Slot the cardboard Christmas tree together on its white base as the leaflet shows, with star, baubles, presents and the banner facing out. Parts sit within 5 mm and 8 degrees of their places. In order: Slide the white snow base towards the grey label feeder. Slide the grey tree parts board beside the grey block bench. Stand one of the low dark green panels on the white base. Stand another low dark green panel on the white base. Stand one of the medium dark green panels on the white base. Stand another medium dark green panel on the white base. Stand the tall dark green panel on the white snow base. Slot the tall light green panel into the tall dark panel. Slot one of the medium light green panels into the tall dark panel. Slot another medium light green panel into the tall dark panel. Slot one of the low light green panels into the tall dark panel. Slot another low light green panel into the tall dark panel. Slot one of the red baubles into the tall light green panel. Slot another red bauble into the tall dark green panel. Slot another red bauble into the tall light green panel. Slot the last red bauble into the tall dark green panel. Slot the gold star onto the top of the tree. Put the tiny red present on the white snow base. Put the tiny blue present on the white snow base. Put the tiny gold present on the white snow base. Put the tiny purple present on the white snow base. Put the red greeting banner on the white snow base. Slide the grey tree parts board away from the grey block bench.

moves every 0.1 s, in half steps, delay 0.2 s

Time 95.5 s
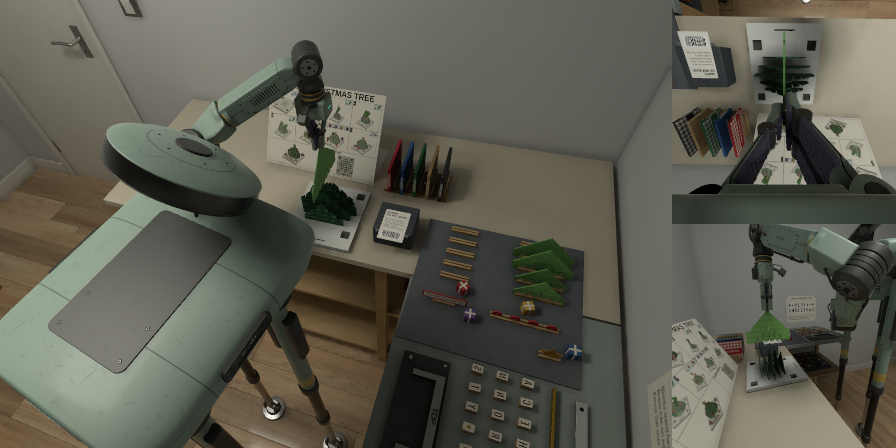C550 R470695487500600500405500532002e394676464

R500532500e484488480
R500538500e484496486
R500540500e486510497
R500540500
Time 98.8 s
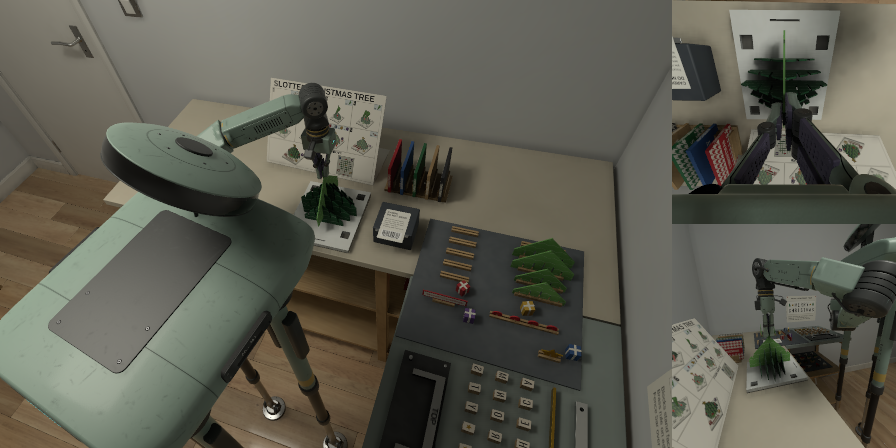C550 R470723487500600500405500532002e386687464

R500512500
R500512500
R500510500
R500510500
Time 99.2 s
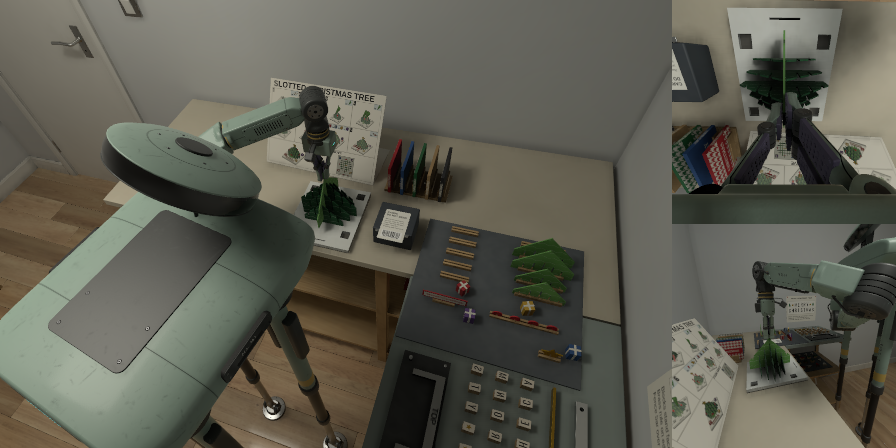C550 R470726487500600500405500532002e386688464

R500510500
R500510500e497498497
R500510500
R500508500502500501510
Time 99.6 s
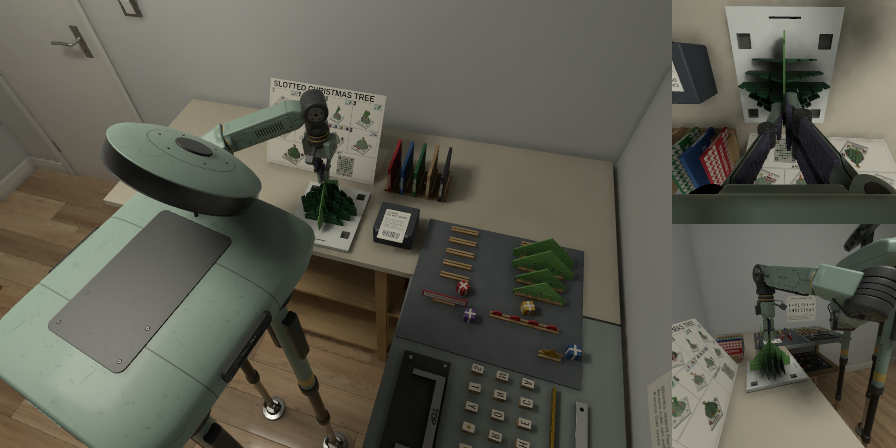C550 R470728487500600500405500532002e386689464

R500506500500500500503
hold
hold
hold
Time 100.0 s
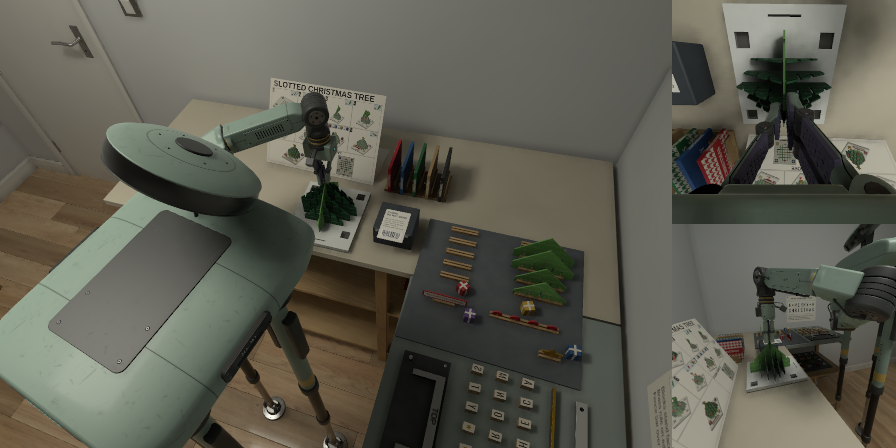C550 R470730487500600500405500532008e385689464

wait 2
R500482500
R500464500500498500506
R506450500502490501500
R515444499500480500500
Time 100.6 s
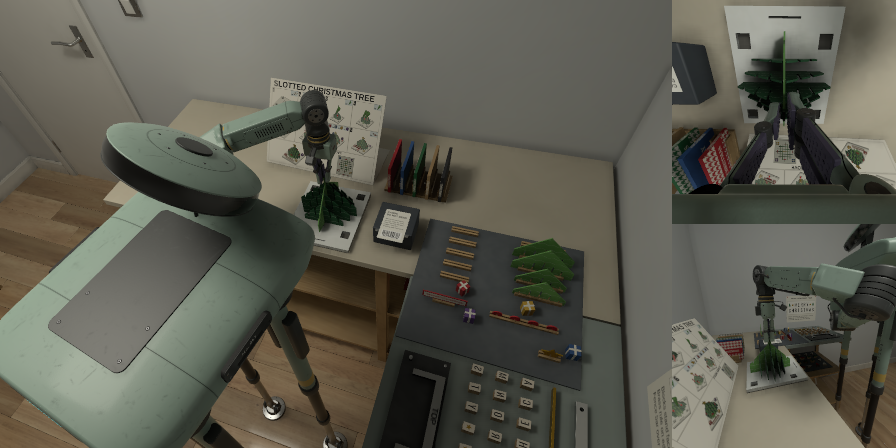C550 R470727487500600500405500532008e385688464

R536450499500470500500
R559460501500464500500
R580474501500462500500
R594486504500462500500e581468529
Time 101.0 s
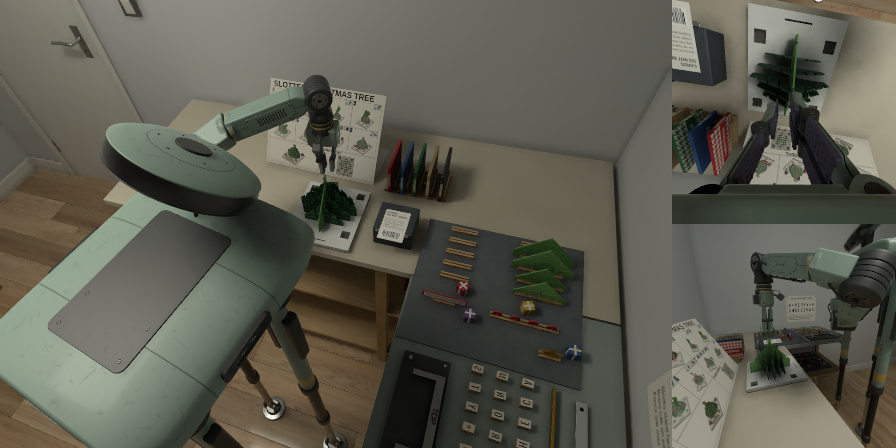C550 R475717487500600500401500515014e390681464

R602498503500462500500e590488539
R609508501501462498500e598510547
R609516501503462499500e599516544
R602520503503464499500
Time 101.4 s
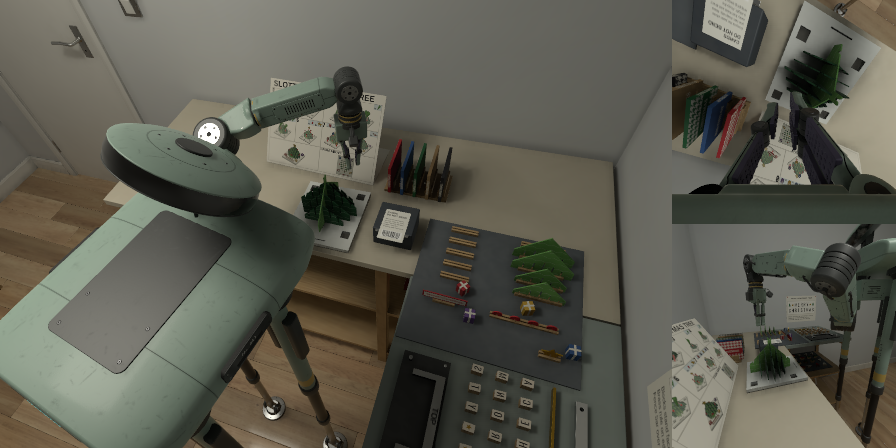C550 R496714488499600499401499487014e407674470

R597522501501462498500
R584524501501462498500e575510516
R561520501503466499500e558524517
R539518503503470499500e538520513
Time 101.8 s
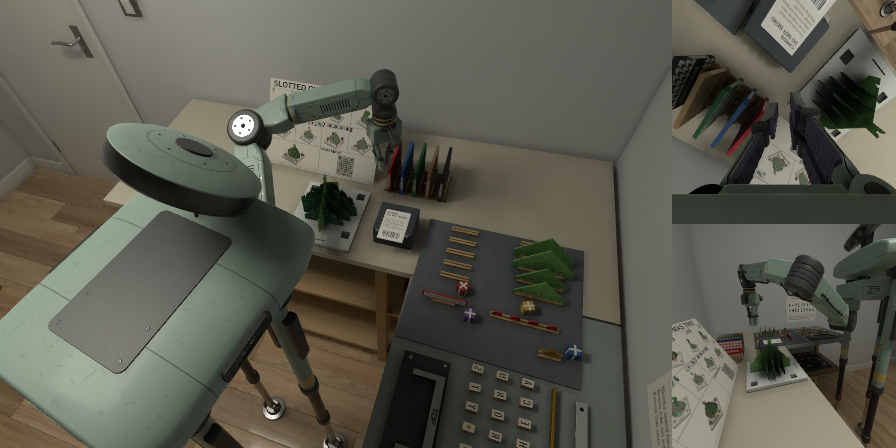C550 R517718488499600500408499460014e428675477

R520512503501478498500
R508506501500486500500
R502502501500494500500
R500500500
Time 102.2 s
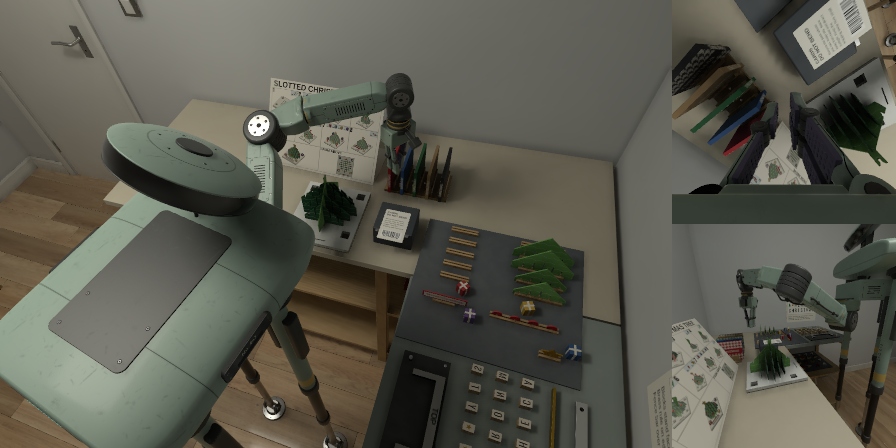C550 R525721488499600500418500443014e437678479

hold
hold
B500500499
B502500491
B505499476
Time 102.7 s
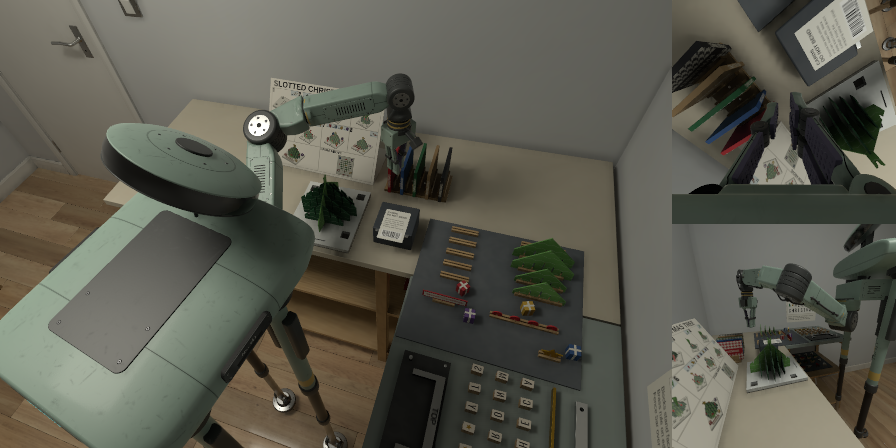C550 R525721488499600500419500442014e437678479

B508499459
B511498446
B513498436
B513497434
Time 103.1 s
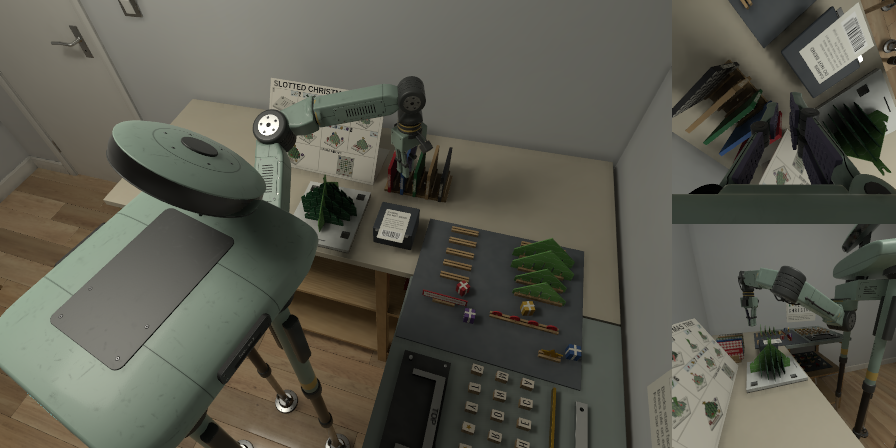C550 R534721482500600500415500447014e446678479

B512497437
B511498444
B509499455
B506499470
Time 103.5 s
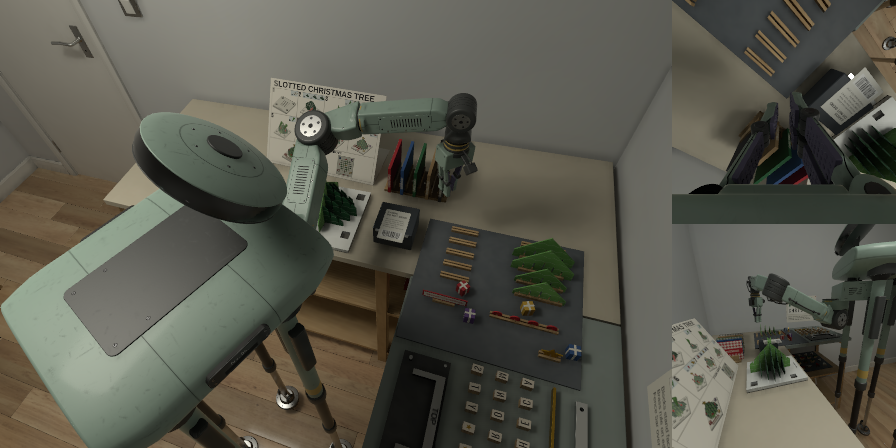C550 R561721460499600500407499464014e474678474

B502500488
hold
hold
hold
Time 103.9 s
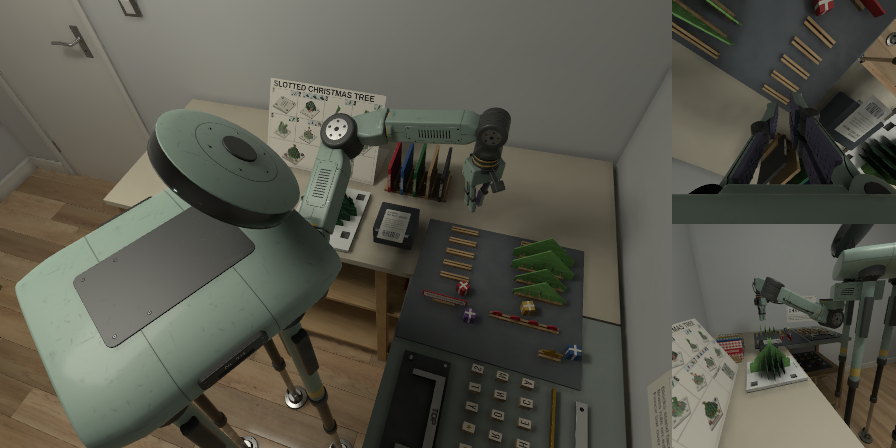C550 R573722448499600501404499474014e488678470

hold
hold
hold
R502500501500494500500
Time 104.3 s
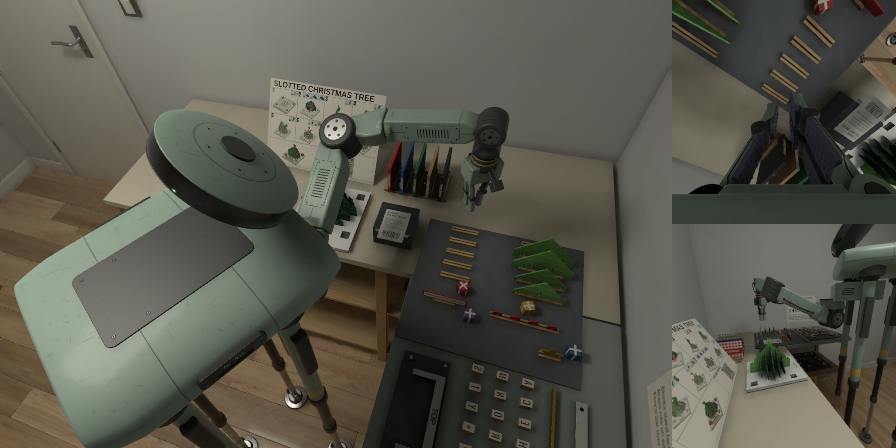C550 R573721448499600500404500473014e487678470

R505498497500488500500
R515500494500480500500
R528502491500474500500
R547508484500470500500
R565512475500466500500
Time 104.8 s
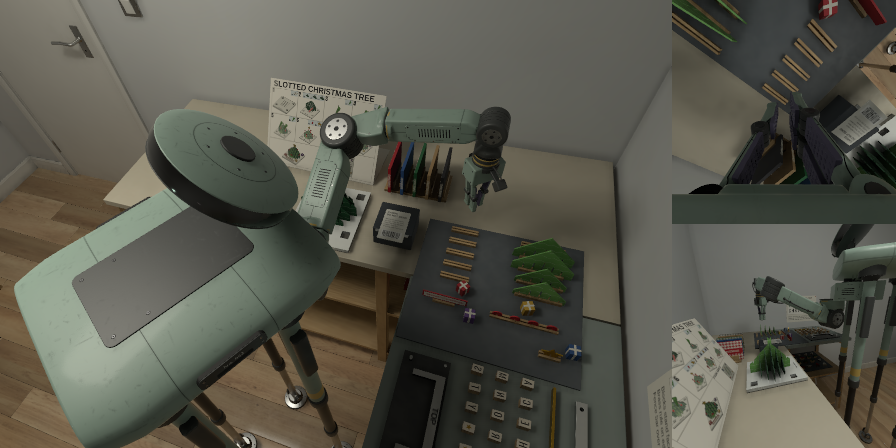C550 R575721448499600500407500463014e490677468

R579518472500464500500
R591522467501464498500
R596524467501466498500
R596524467501466498500
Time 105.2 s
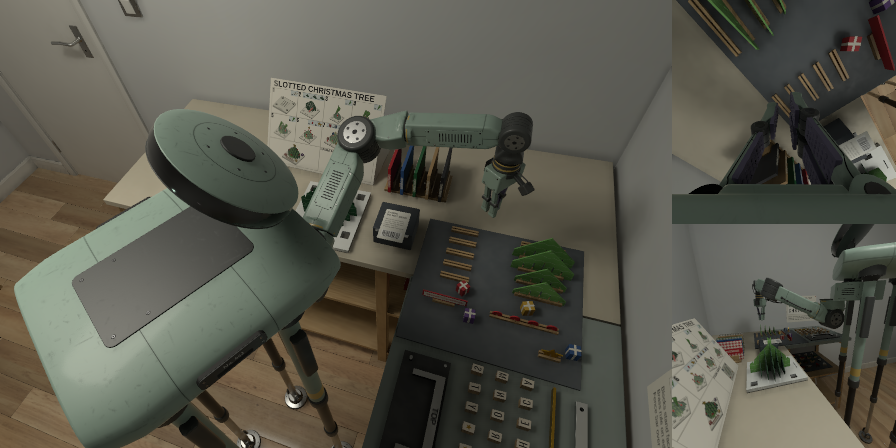C550 R590724442499600500419499441014e506678461

R596526467501464498500
R594526466501464498500
R584526469501464498500
R572522473503464497500
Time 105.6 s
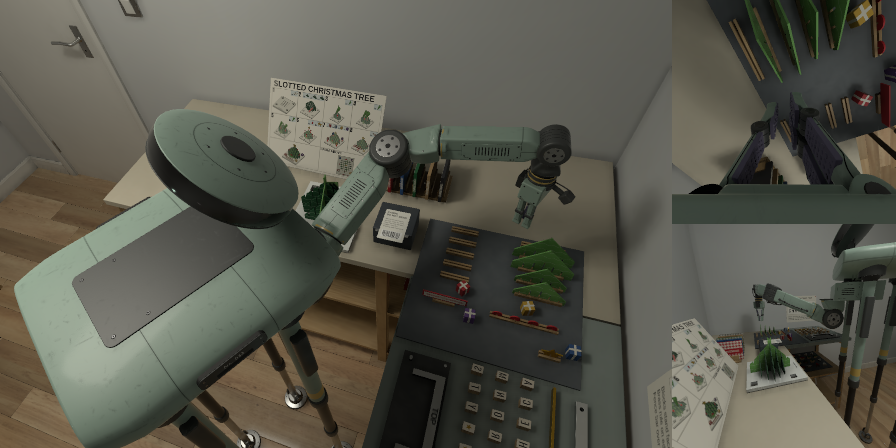C550 R609729435499600499437499422014e524683448

R552518484503468497500
R535514489501472498500
R518510496501478498500
R507506498501486498500
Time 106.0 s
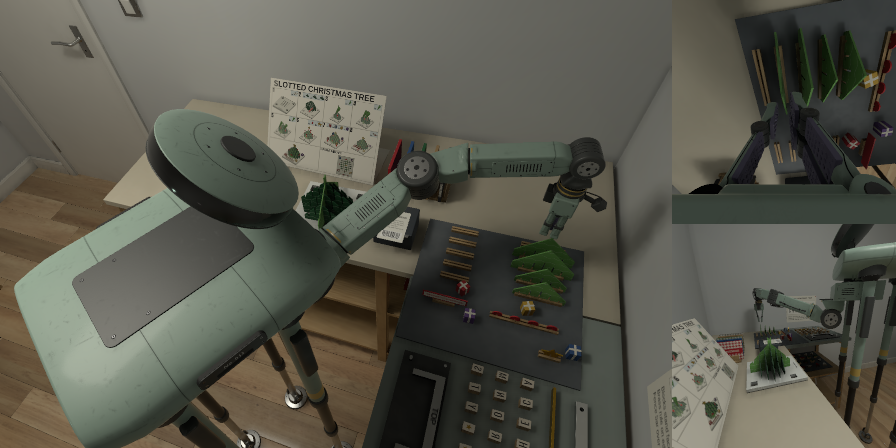C550 R622733431499600500456499410014e534687438

R502500501
hold
hold
hold
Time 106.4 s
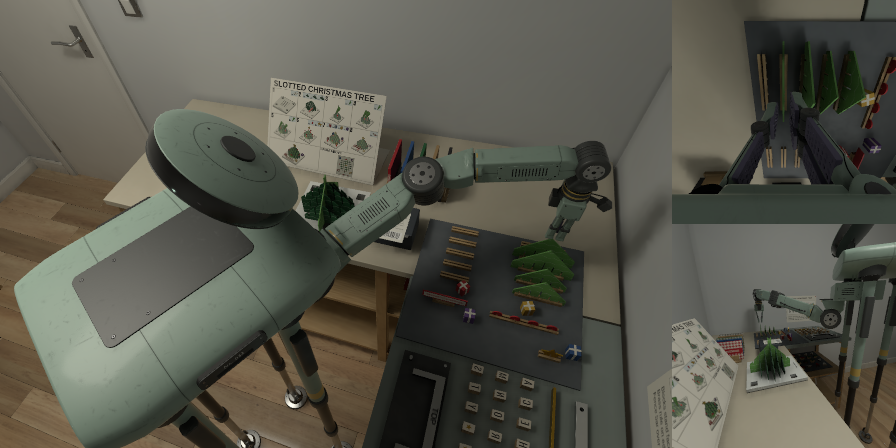C550 R624735430500600500466500406014e536688436

R500508500
R500516500
R500520500
R500520500
R500522500
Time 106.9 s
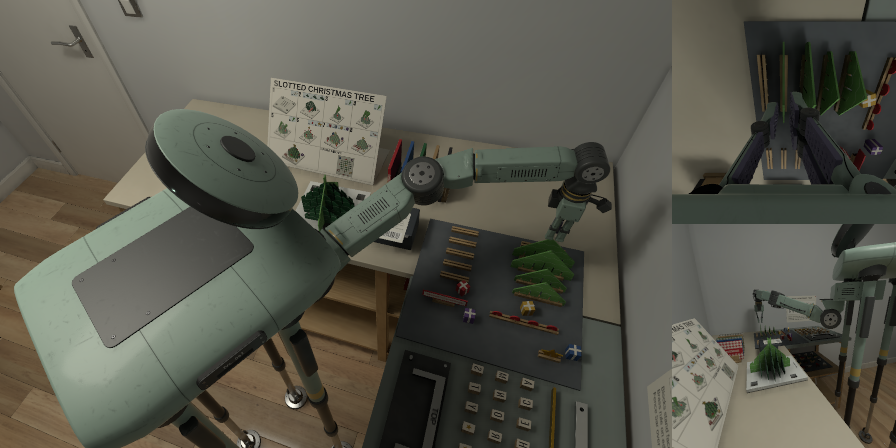C550 R624736430500600500466500406014e535688436

R499522502
R499516502
R500508500
R501504498
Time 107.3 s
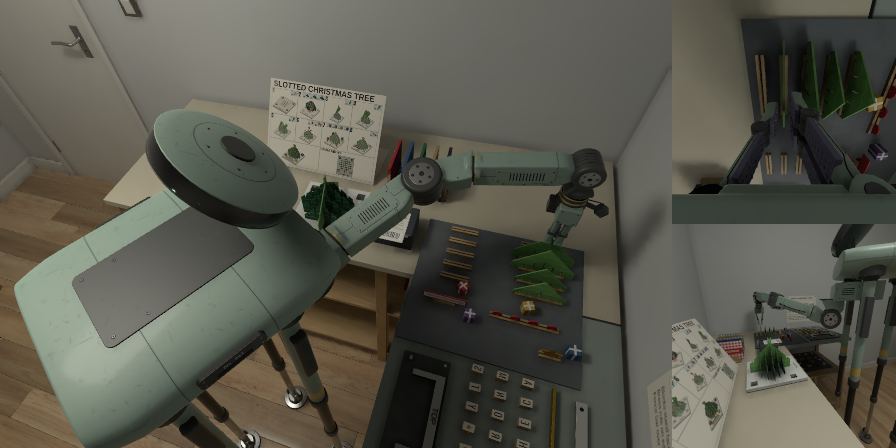C550 R624741430500600500466500406014e535690438

hold
R500500500500500500486
hold
hold
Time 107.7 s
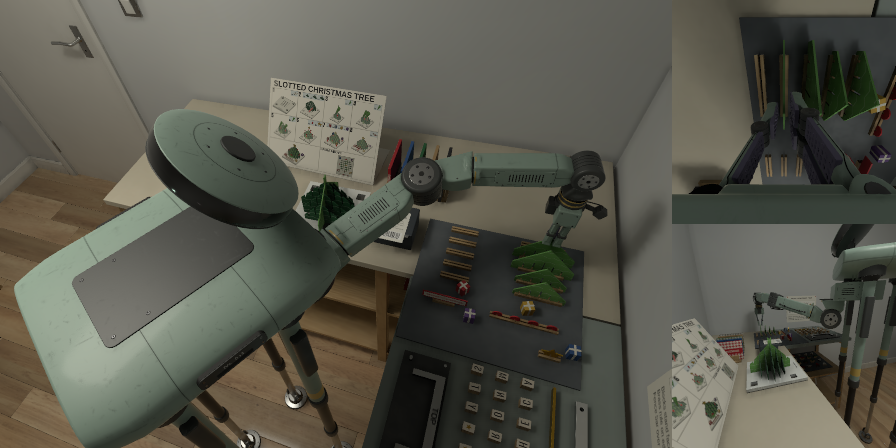C550 R625742430500600500466500406014e535691438

hold
hold
hold
hold
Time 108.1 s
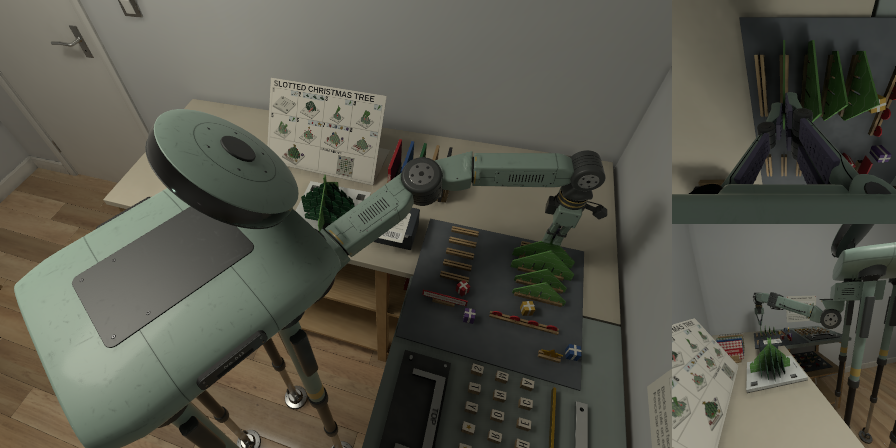C550 R624742430500600500466500406002e535691438

hold
R498484499
R498464499500504500500
R491438501500512500500
R481422506500522500500
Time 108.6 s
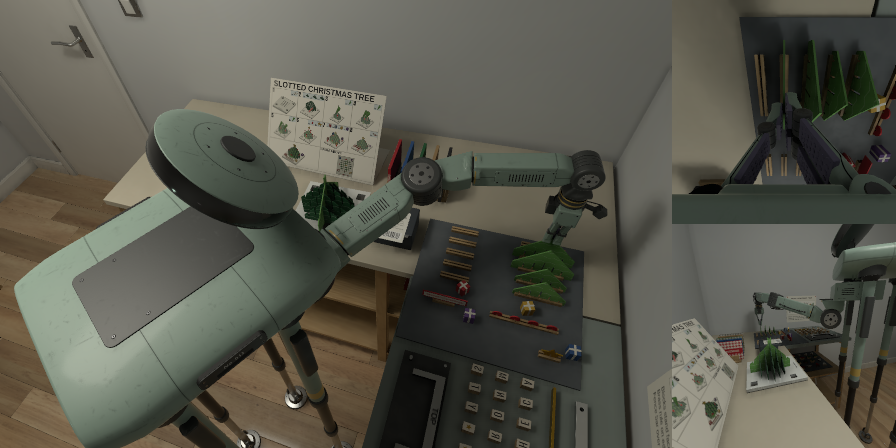C550 R624741430500600500466500406002e535690438

R461414516500530500500
R442418523500532500500
R427424528500530500500
R418436530499528502500
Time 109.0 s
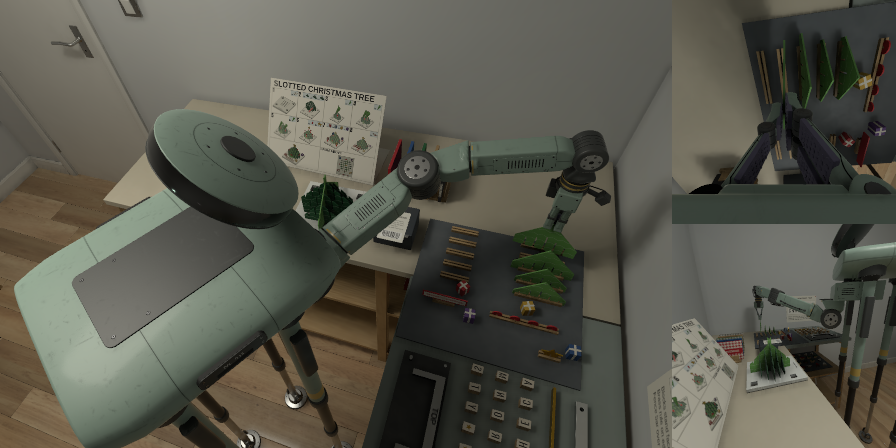C550 R620726431500600500453500412002e532683439

R411446532499528502500
R406452536499526502500
R404460535499524504500
R401466537499524504500e421498554
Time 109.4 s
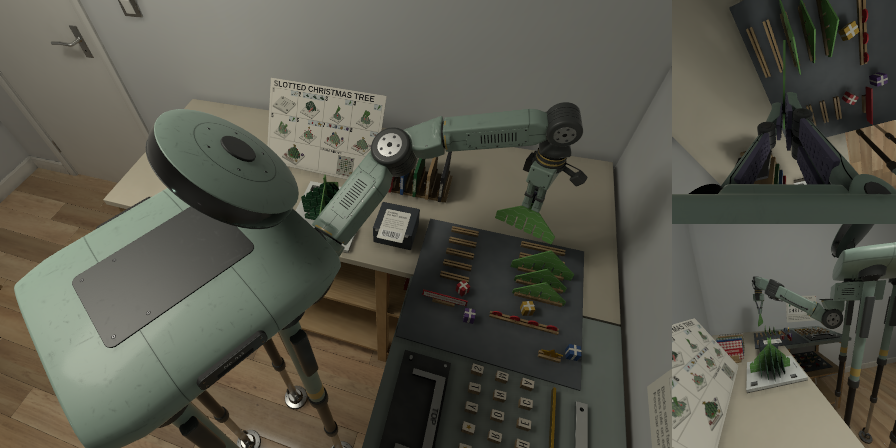C550 R604712438501600501435501424002e516674450

R401470537497522501500
R401474539497522501500
R399478538499522502500
R396480539499520502500
